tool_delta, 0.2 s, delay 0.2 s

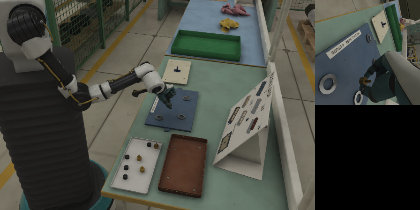R 79 817 1140, 45 89 -2, 4 0 100, 6, tips 15 32 124, 15 63 125, 6 44 65, -10 42 57, -22 41 52. Base. Camera 1687, 2 58 81, 100 -3 0

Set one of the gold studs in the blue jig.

R498606500482500466494t501507498i501494498m500500501r500499500l501500500 B500500500
